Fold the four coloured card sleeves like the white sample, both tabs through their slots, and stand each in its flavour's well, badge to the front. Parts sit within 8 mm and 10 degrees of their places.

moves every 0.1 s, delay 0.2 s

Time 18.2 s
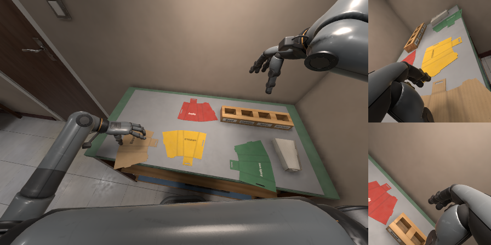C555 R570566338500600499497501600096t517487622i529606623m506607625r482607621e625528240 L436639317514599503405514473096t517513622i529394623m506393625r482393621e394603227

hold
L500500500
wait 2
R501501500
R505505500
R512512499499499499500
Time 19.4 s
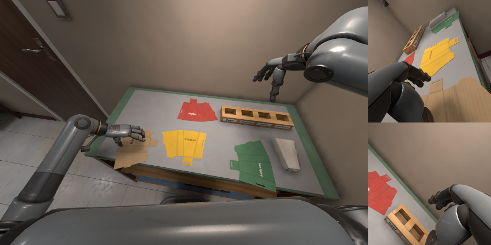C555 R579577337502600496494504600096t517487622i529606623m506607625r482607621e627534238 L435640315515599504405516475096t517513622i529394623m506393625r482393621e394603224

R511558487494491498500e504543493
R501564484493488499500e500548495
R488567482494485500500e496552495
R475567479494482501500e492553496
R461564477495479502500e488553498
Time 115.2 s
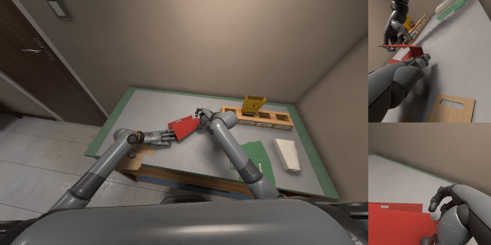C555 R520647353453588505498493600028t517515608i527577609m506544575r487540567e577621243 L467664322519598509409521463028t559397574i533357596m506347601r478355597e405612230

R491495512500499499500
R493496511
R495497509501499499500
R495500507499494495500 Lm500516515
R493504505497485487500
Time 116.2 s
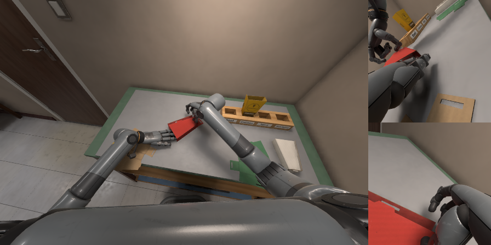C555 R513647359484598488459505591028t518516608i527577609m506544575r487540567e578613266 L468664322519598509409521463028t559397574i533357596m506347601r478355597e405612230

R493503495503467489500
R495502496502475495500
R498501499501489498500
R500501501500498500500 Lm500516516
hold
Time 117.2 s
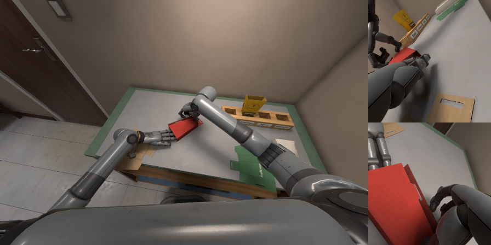C555 R510649357513599492417516554028t517516607i527577609m506544575r487540567e580603280 L468664322519598509409521463028t559397574i533357596m506347602r478355597e405612230

R498502497500486500500
R499502498500489500500 Lm500516514
R499503499499492500500t501500500
R499504500499494500500
R499505500500495500500
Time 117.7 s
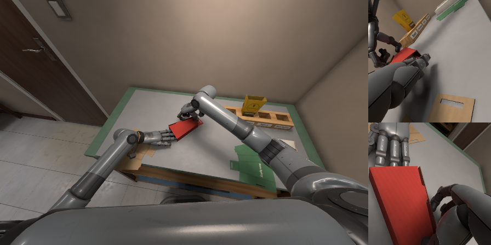C555 R509649355515599495406516531028t518516607i527577609m506544575r487540567e580601283 L468664322519598509409521464028t559397574i533357596m506347601r478355597e405612230

R499506499500496500500i500500501
R500506499499497500500
R500504500500497500500t499499501
R500504500500497500500
R500502499500496500500
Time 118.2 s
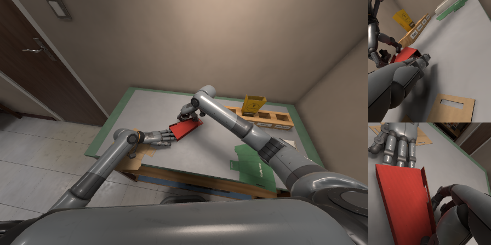C555 R509650355515599497404516524028t518516607i527577609m506544575r487540567e580600284 L468664322519598509409521463028t559397574i533357596m506347601r478355597e405612230

R500501499499496500500
R500500500500496501500
R500499500500496501500t499500500i500500499
R500499499500496500500
R499499499500495500500i500499499
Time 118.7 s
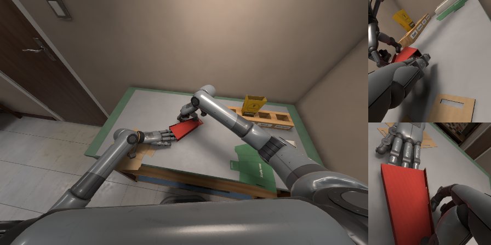C555 R509650354515599497403515518029t517515608i527577610m506544575r487540567e580599284 L468664322519598509409521464028t559397574i533357596m506347601r478355597e405612230

R499500499500495500500
R499500499499496500500
hold
R500500499500502500500i500498500
R500500501500508500500
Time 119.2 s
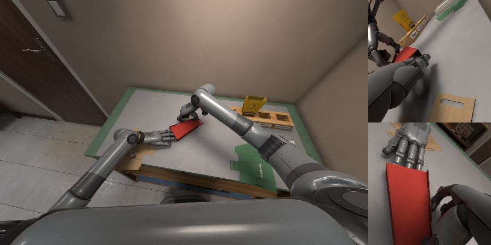C555 R509650354516599498402516511029t517515608i527578609m506544575r487540567e579599285 L468664322519598509409521464028t559397574i533357596m506347601r478355597e405612230

R501499502500511500500
R501499504500512500500
R501500505500512500500
R500500504500512500500i500501500
R500499504500512500500
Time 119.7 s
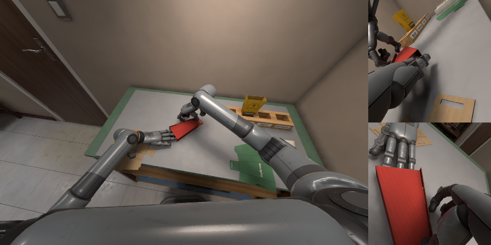C555 R509649355515599496405516527028t517515608i527576609m506544575r487540567e580600284 L468664322519598509409521464028t559397574i533357596m506347601r478355597e405612230

R501499504500512501500
R501500503500509500500
R501501502500504500500
hold
hold
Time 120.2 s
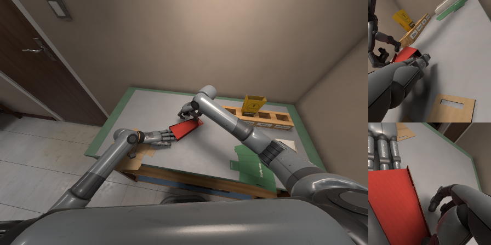C555 R510649356514599493412516545028t517515608i527577609m506544575r487540567e580602282 L468664322519598509409521464028t559397574i533357596m506347601r478355597e405612230

hold
R500505501 L497497498
R499508501 L497487498
R499506500 L498490499
Rt501500500 L499496499m499512510r500499498
L498499498m499507506r500499498
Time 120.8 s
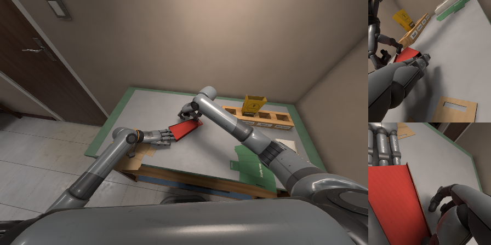C555 R510650356514599493412515545028t517515608i527577609m506544575r487540567e580602281 L467661321517598507409518463025t559397574i533357596m506353608r478357599e404612230

L495499498m499505504r500497497
L492499496m499503502r499495494
L490500494m499501501r500495495
L487499492m499501500
L486496492m499499499r500501500
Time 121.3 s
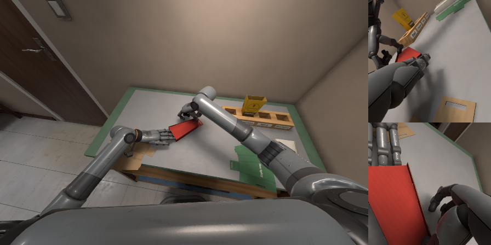C555 R510650356514599493412516545028t517516607i527577609m506544575r487540567e580602281 L465660320515599506409516463023t559397574i533357596m506357611r478357598e403611229

R501498500 L486487492m500493494r500501501
R501493500 L489476494500502500500m500492492r500501501
R505485502502499504500 L503472501500510502500m500492492e493494514
R509479505505498509500 L518473511501519503500r500501501
R518479510507496516500 L527480517501527504500
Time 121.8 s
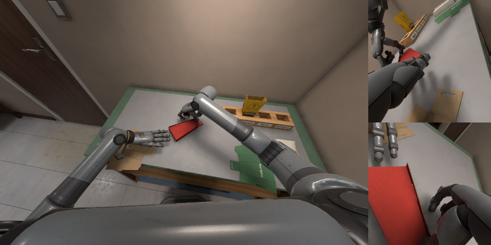C555 R510649356514599493412516545028t518516608i527577609m506544575r487540567e580602281 L458654316515599506408516464026t559397574i533357596m506352606r478355596e398607224

R525483514509495520500 L530487519501532505500
R529497517507496516500 L531491520501533505500
R528511516504497510500 L530491519501533505500
R522516513 L530491519501533504500
R514514509 L530491518501533504500
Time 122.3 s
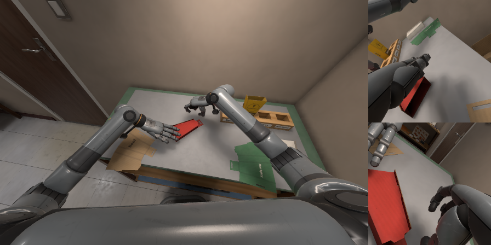C555 R519641362488599505409487540028t518516608i527577609m506544575r487540567e589602275 L471645324509600502401508513028t559397574i533357596m506347601r478356597e401604253

R507508505 L530491518502532505500
L528491517502530505500
R500500499 L525492514501527504500
L521493512501522503500
L515495509501516502500
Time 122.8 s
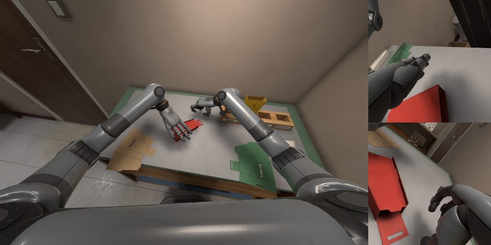C555 R526646366484598506409483538028t518516608i527577609m506544575r487540567e589602275 L488640334501600502430499572028t559397574i533357596m506347601r478356597e423593286

L510497506501511501500
L505499503500506501500e507491508
hold
hold
hold
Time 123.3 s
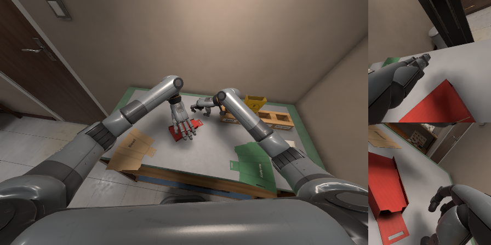C555 R526646366484599506409483538028t518516608i527577609m506544575r487540567e589602275 L494638338498600503449497586028t559397574i533357596m506347601r478356597e431588292

hold
hold
R500499499
hold
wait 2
Lt503502501
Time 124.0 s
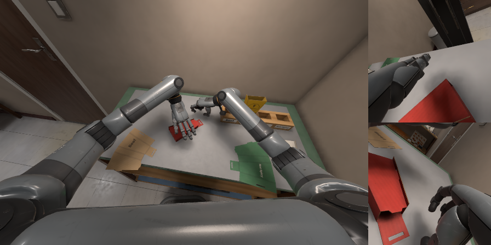C555 R526646366484599506409483538028t518516608i527577609m506544575r487540567e590602274 L494638338498600503449497586028t559397574i533357596m506347601r478356597e431588293

Lt520519510i500503503m500503502r500501501
Lt527555528i499508507m500508505r500504503
Lt503591539i499509507m500517505r501507505
Lt456608529i499509506m500516503r501507504
Lt435587506m500509499r501508503
Lt451550491m500505500
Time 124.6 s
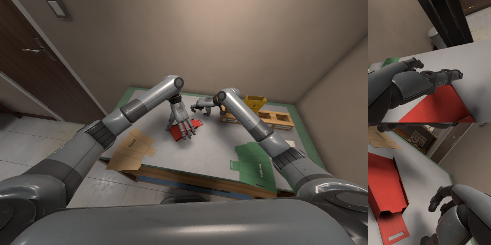C555 R526646366484599506409483538028t518516608i527577609m506544575r487540567e590602274 L494638338498600503449497586087t579468610i532366604m506361608r479362602e431588293

Lt480522489m500502500r500503501
Lt491507494r500501500
L500501500t495496504i500504503m500504503r501505504
L499505500498500498500t496489509i499509508m500510508r501510508
L499509499495501497500t499489508i499511509m500512510r501512510
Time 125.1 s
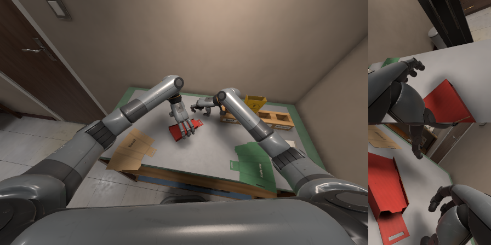C555 R526646366484599506409483538028t518516608i527577609m506544575r487540567e590602274 L494638338498600503449497586096t519536607i532370606m506369608r479369604e431588293

L498513500492501496500t500489506i499511509m500512509r501512509
L498515500491501495500t500491504i499512508m500511507r501511507
L498516500491502495500i499505504m500506504r501506504
L499515500492502495500i499505503m500504503r500504502
L499511500494501496500i500502501m500501500
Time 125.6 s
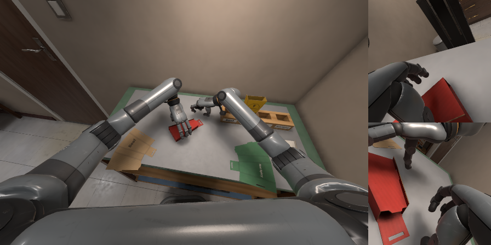C555 R526646366484599506409483538028t518516608i527577609m506544575r487540567e590602274 L494644337505599491451511586096t517520618i530386619m506386621r481387617e434589293

L499508500496500498500t500503499i500506502m500504501
L499504500498500499500t500504498i500501500m500501500
Lt500499500m500499500
Lt500497501m500499500
hold
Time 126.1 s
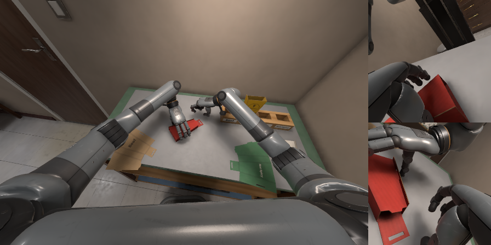C555 R526646366484599506409483538028t518516608i527577609m506544575r487540567e590602274 L493649337510598482453521586096t517520618i529391621m506389622r482389619e440588294

Lt500498501i500501501m500503501r500503502
Lt500496502i500503502m500505502r500504502
Lt500496502i500504502r500505502
Li499505502m500504501r500505501
Lt500497502m500504501r500504501
Li500502501m500506500r501505500
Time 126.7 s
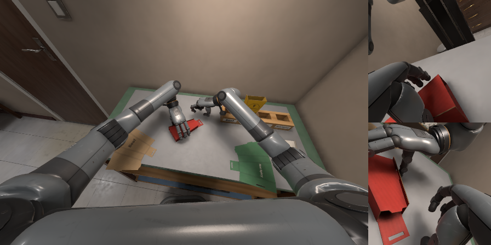C555 R526646366484599506409483538028t518516608i527577609m506544575r487540567e590602274 L493649337510598482453520586096t517513621i529394623m506394624r482394621e440588294

Lt500497501i500501501m500506500r500505500
Lt500497501m500505500r500504500
Li500502501m500506501r500505500
Lt499497501i500505501m500505500r500505500
Lt499493501m500505500r500505500
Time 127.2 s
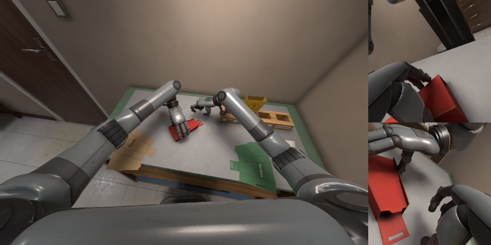C555 R526646366484599506409483538028t518516608i527577609m506544575r487540567e590602274 L493649337510598482453520586095t517510623i529396624m506401624r483401621e440588294

Lt500495501i500505500m500505500r500505500
Lt500501500i500504500m500501500r500505500
Li500502500m500499500r500505500
Lt500489502m500501500r500501500
Lt500481503i500506502m500504500r500501500
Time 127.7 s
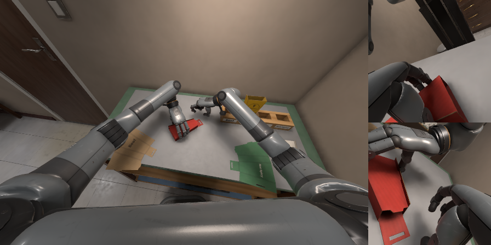C555 R526646366484599506409483538028t518516608i527577609m506544575r487540567e590602274 L493649337510598482453520586088t517509623i528403625m506405625r483409621e440588294

Lt500477503i499510502m500507500r500502500
Lt500480502i499512502r500505500
hold
hold
R499507499500502500500 L499499499502500496500r500503500
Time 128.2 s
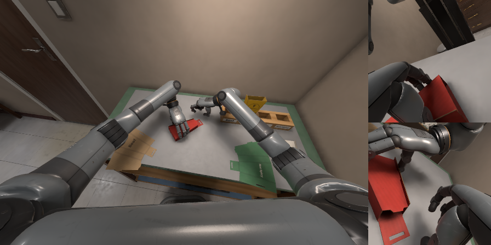C555 R526646366484599506409483538028t518516608i527577609m506544575r487540567e590602274 L493649337510598482453520586083t517504624i528403626m506406625r483409621e440588294

R499514497500503500500 L497497498504500492500t500484502i499509501m500505500
R499515496 L496496498505500490500t500486502i500508501
R500511497501502500500 L496496498505501491500t500487502i500507501m500504500
R500506499 L498498499503500495500t501488502i500506501r500502500
Lt501489502i500505501
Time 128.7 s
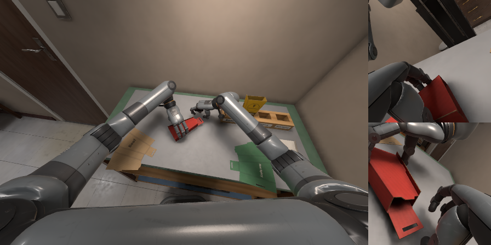C555 R526652365484598507411483541028t518516608i527577609m506544575r487540567e589604272 L493647337522597489456520587083t516505624i528404625m506406625r483409621e433591291

Lm500503500
R501500500
Lt500490502
R500500500 L500499499i500505501
R495500497
R486500493500499500500
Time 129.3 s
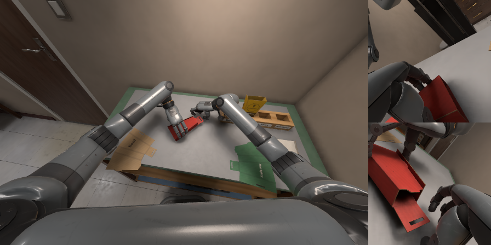C555 R526652365484598508411483542028t518516608i527577609m506544575r487540567e589604272 L492647337523597490455520587084t517505624i528403625m506406625r483409621e432592290

R483498491
R487495493 Lt500490501
R491492495
R494490496 L500500500
R493489496
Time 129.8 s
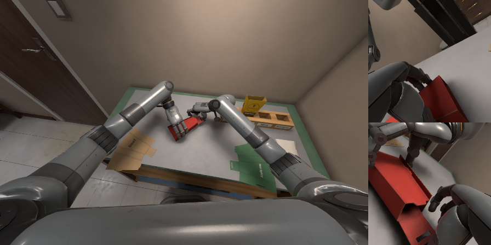C555 R520651361484598508411483541028t518516608i527577609m506544575r487540567e588606271 L493647336523597490455520587084t517505624i528403626m506406625r483409621e432592290

R491489495
R490491494
R491495495
R493498496
R494499497
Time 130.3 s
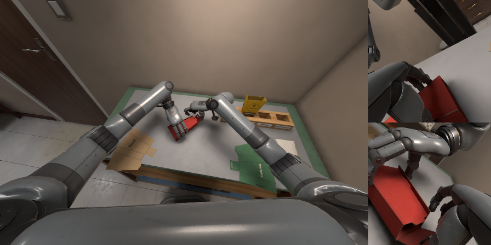C555 R516646359484598508410483541028t517515608i527577609m506544575r487540567e588606271 L492647336523597490455520587084t517505624i528403626m506406625r483409621e432592290

R495500497
R496500497
R497500498
Rt500501500
R504499502
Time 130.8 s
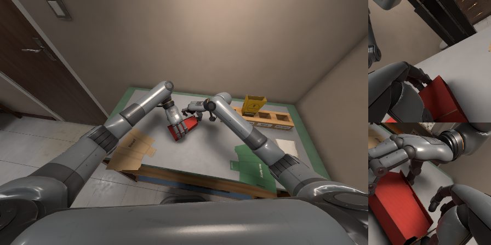C555 R513646358484598507411483541028t517515608i527577609m506544575r487540567e587606270 L492647336523597490455520587084t517505624i528403626m506406625r483409621e432592290

R512495507
R519488510
R520479511t500499500
R517472510
R511470506 Lt499491502i500504501
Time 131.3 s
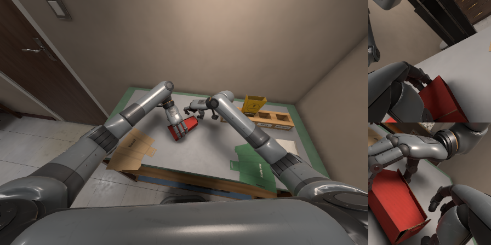C555 R518642360484598507411482541027t517516608i527577609m506544575r487540567e590604272 L492647336523597490455520587084t517505624i528403626m506406625r483409621e432592290

R506478503
R502489501
hold
hold
hold
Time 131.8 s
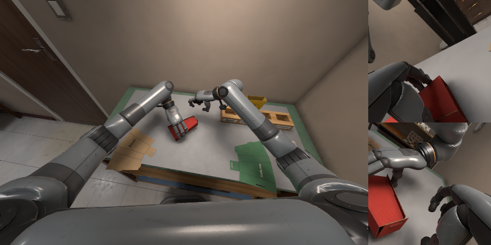C555 R522631363484598508411482541028t517515608i527577609m506544575r487540567e592601274 L492647336523597490455520587084t516505624i528403626m506406625r483409621e432592290

Rt500500501i500501502m500500501
R500500500t500496507i500507509m500501511r500499505
Rt500487514i501518515m500511532r500503526
Rt500477513i502522511m500540545r498529550
Rt500477506i501516504m500559535r496557547
R500500500m500550515r495556525
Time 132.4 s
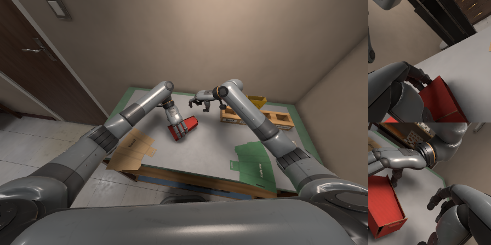C555 R522631363484598508411483541058t517502622i528596624m506557610r487544598e592600274 L492647336523597490455520587084t516505624i528403626m506406625r483409621e432592290

Ri500503500m500524502r497538503
Ri500503499m500509499r498518497
Rr499508498
R502498499t500505502i499491501m500495500r500495499 L500494499498499500500
R505495496t500510502i499490500m500488500r501488500 L501482497496497500500t501490501i500504500r500502501
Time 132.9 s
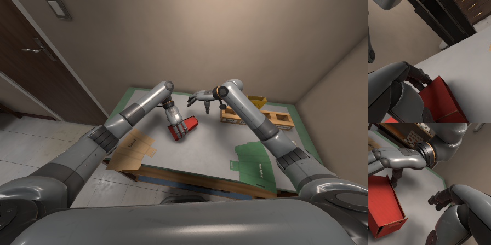C555 R522631363484598508411483541096t517487622i529604624m506606625r482606621e592600274 L492647336523597490455520587084t516505624i528403626m506406625r483409621e432592290

R508491494t500512501i499489500m500488500r501488500 L501477495491493500500e489491503
R509489493t500511501i500497500m500490500r500495500 L502482491485487500500e489493502
R508487493500501500500t500507500i500498500m500495500r500495500 L503486490480483500500
R508485492m500497500 L504488490477481500500
R508482491499501500500t500493499i500499500 L505488491476480501500
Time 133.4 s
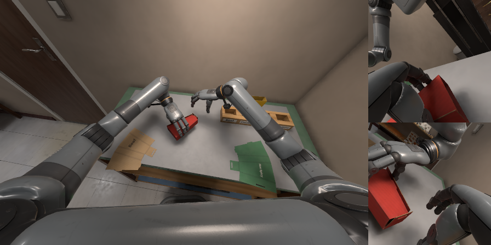C555 R526627361484598508411482541074t517502626i528592625m506592625r483594621e595600272 L493639333525594476444534575084t517505623i528403625m506406625r483409621e428590291

R507480490499502499500t500500501i500496500m500498500 L506487492476479501500
R504478489499503499500t500500499i500501500m500500499 L506486495476479500500
R502475488500503499500t500506500i500499500m500499500 L506486497476479500500
R500474488500503499500t500508500i500498500m500498500 L506487500476479501500e488509487
R497474489499504499500t500509500i500495500m500497500e502498500 L506487502475479501500e489511485
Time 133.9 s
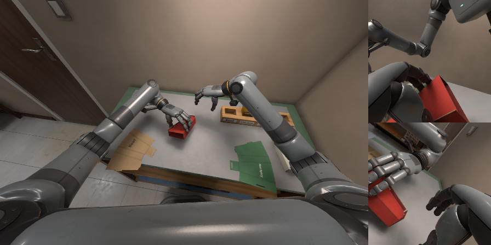C555 R529617355485599507412484545071t517502624i527590625m506590624r484590621e600598269 L497631329539577449422557527084t517505623i528403625m506406625r483409621e425595286

R494474489499504499500t500508500i500495500 L506487505476479500500e491513483
R490476488499504500500t500495499i500502500m500502500 L505488507476479500500e490513482
R486479488499504500500i500505500 L504489510476479500500e488510482
R481483488500503499500 L504490511475479501500
R479489489500502499500 L503491513476480501500
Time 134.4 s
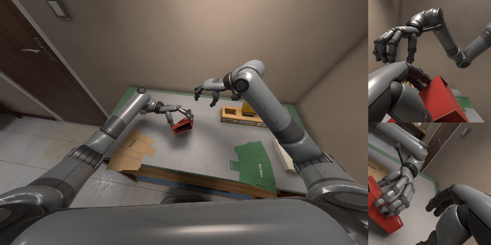C555 R526603349487599507416485552063t517508624i527587625m506589624r484590621e601596270 L500623331560551439422555469084t517505623i528403625m506406625r483409621e419601277

R478495490m500501500 L502493515476479500500
R478498492 L500495516476479500500
R480500493 L499496516476480501500
R482501495 L498497515479482501500
R484501495 L498499513483485501500e485494493
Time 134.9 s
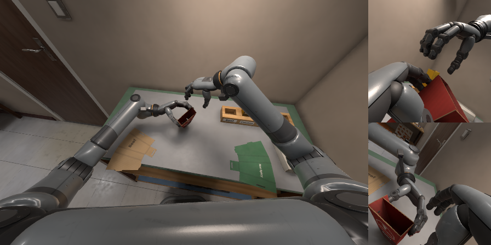C555 R514599344489599508417486554070t517503624i528590625m506590624r484590621e597596274 L502618340584523450446524420084t517505623i528403625m506406625r483409621e410604266

R486501496 L498500511486488500500
R489501496 L498500508490491500500
R491500497 L499501505494494500500
R493500497 L500500502
R495500499
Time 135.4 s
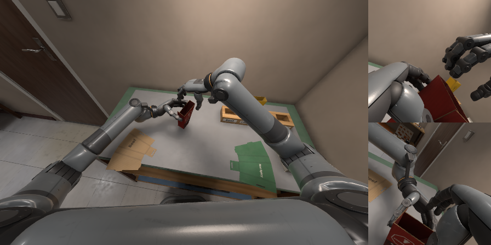C555 R507600342489599508417486554070t517503624i528590625m506590624r484590621e594597276 L501617346592514464463504407084t517505623i528403625m506406625r483409621e405602264

hold
hold
hold
R499510500t500505500i500496500m500495500r500495500
R498519501499500499500
R497524502t500505500m500495500r500495500
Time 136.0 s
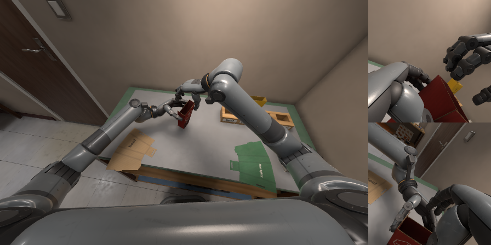C555 R505600342488599508417486554070t517503624i528590625m506590624r484590621e593597277 L501617346593513465464503407084t517505623i528403625m506406625r483409621e405602264

R497524502499500499500t500505500i500496500m500495500r500495500
R497521501t500505500m500495500r500495500
R498516501t500504500i500496500m500495500r500495500
R499509501500500500500t500504500i500496500m500495500r500495500
R499503500t500504500i500496500m500495500r500495500
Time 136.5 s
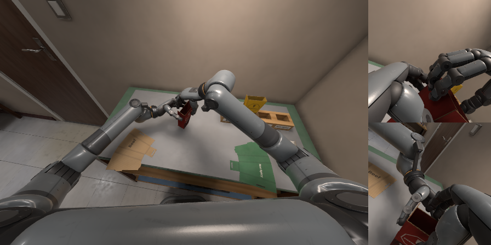C555 R504611342490599506417488554056t517511624i527584625m506582624r484582621e592600274 L501617346593514465464503407084t517505623i528403625m506406625r483409621e405602264

Rt500504500i500495500m500495500r500495500
Rt500504500i500495500m500495500r500495500
Rt500504500i499494500m500495500r500495500
Rt500504500i499494500m500495500r500495500
Rt500504500i499494500m500495500r500495500
